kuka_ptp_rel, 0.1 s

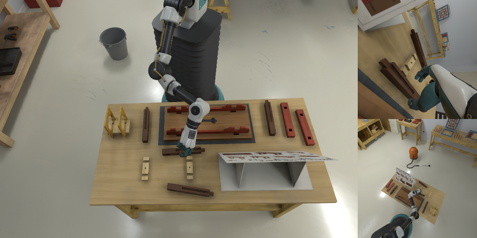R joints 6 52 77 5 -80 42, 338 -698 54, -42 -27 -86, 54 -84 0, 55, tips 15 12 124, 24 82 126, 6 81 125, -10 40 66, -22 39 59. Torso joints 343. Base. Camera 634 -1102 1156, -31 42 -85, 86 51 -6

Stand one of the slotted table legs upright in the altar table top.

PTP_REL {A1 0.08, A2 -0.84, A3 -1.19, A4 -0.85, A5 1.15, A6 0.10}
GRIP(31.8)
